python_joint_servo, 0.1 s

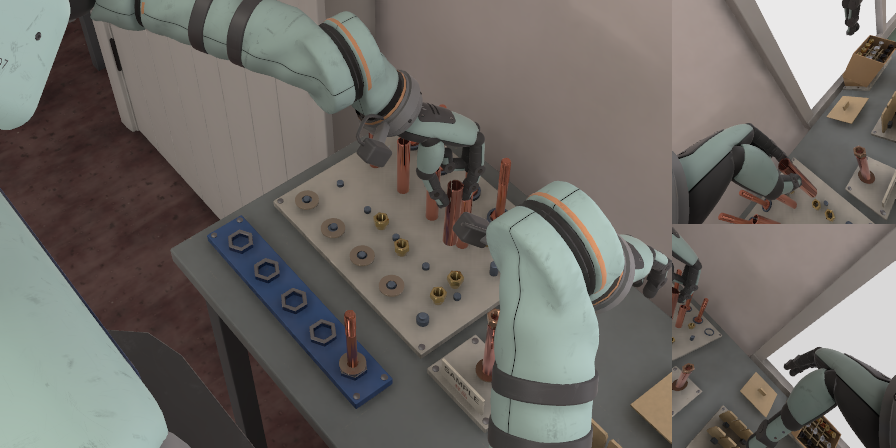R joints 31 13 -18 121 62 -142 86, 448 -130 269, 0 0 -100, 100 0 0, 81, tips 13 -10 103, 18 89 104, 3 90 105. L joints 55 49 -64 106 62 -63 78, 484 88 196, -6 -22 -97, -95 30 -1, 4, tips 13 -27 104, 13 -50 106, 6 -37 53. Torso joints 376. Base. Camera 2 -404 998, 35 52 -78, 80 -61 -4
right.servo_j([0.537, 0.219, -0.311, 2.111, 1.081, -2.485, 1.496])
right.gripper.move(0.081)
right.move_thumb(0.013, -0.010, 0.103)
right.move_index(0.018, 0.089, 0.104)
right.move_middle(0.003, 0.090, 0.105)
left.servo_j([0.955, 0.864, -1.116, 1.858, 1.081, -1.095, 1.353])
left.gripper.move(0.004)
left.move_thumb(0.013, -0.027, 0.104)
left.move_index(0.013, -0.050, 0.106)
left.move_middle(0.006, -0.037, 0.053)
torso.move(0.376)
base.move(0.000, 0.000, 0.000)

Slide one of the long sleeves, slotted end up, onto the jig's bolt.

right.servo_j([0.537, 0.219, -0.312, 2.110, 1.080, -2.484, 1.496])
left.servo_j([0.920, 0.930, -1.099, 2.099, 1.040, -1.274, 1.605])
left.gripper.move(0.000)
left.move_thumb(0.013, -0.034, 0.102)
left.move_index(0.014, -0.042, 0.103)
left.move_middle(0.006, -0.038, 0.052)
